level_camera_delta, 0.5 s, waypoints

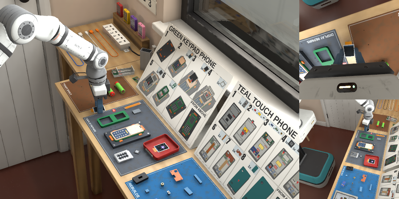R -185 1120 1429, -1 100 0, -29 0 96, 33. Camera 1133, 1 60 80, 100 -1 0

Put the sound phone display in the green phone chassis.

R507477492499498500493
